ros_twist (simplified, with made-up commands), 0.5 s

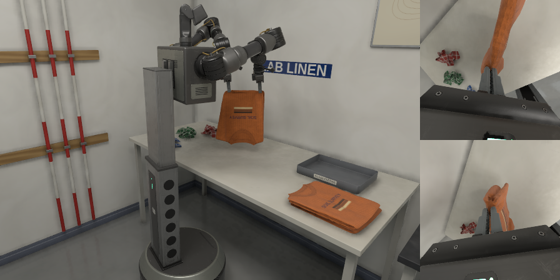R 575 4 441, 23 11 -97, -55 -80 -23, 6. L 416 122 440, 23 10 -97, -55 -80 -21, 3. Base. Camera -647 -1426 736, 48 81 -32, 86 -51 1

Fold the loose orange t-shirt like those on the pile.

right_twist: {linear: {x: -0.028, y: -0.068, z: 0.006}, angular: {x: 0.09, y: 0.01, z: -0.52}}
right_gripper: {position: 0.004}
left_twist: {linear: {x: 0.043, y: -0.003, z: 0.006}, angular: {x: 0.10, y: 0.00, z: -0.51}}
left_gripper: {position: 0.002}
cmd_vel: {linear: {x: 0.000, y: 0.000}, angular: {z: 0.000}}
